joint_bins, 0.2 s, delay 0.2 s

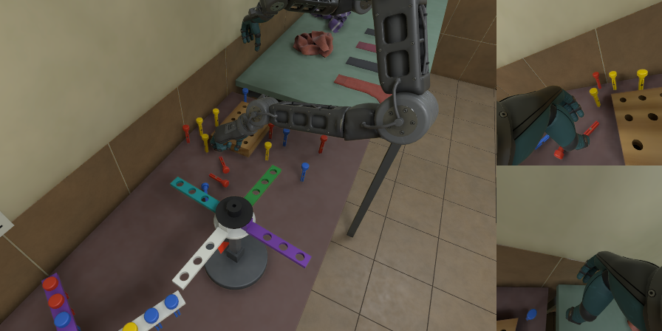R joints -30 12 -28 135 -41 -97 78, 282 -209 248, 0 0 -100, 57 -82 0, 60, tips 15 9 124, 21 84 125, 4 84 125, -12 85 122. L joints -25 32 -25 109 -4 -37 49, 333 193 93, 0 -19 -98, -100 -2 0, 35, tips 15 -22 125, 23 -73 125, 7 -72 125, -10 -40 66. Torso joints 572. Base. Camera 240 915 797, 3 -67 -74, -100 -6 2

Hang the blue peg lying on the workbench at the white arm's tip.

128 128 128 128 128 128 128 159 128 128 128 128 128 128 128 128 128 128 128 128 123 120 139 116 134 147 140 94 128 128 128 128 128 128 128 128 128 128 128 128 128 128 128 128
